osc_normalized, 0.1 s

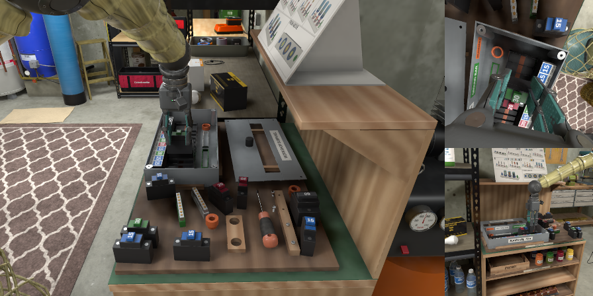R 716 -71 130, -1 0 -100, -91 42 1, 41. Camera 470 -846 558, 38 77 -50, 90 -44 1

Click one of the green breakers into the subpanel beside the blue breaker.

[-0.001, 0.000, -0.057, 0.000, 0.000, 0.000, 0.46]
